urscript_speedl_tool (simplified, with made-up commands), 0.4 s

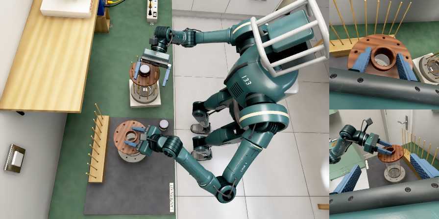R 5 766 451, -23 28 -93, -97 0 24, 110. L -65 877 245, -76 56 33, 40 0 92, 55. Base. Camera 1972, 8 92 39, 100 -9 0

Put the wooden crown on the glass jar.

right: speedl(in_tool([0.000, 0.000, 0.000, 0.00, 0.00, 0.00]), a=5)
right: rq_move(0)
left: speedl(in_tool([-0.010, -0.002, 0.006, 0.00, 0.00, 0.00]), a=5)
left: rq_move(158)
set_base([0.000, 0.000, 0.000])
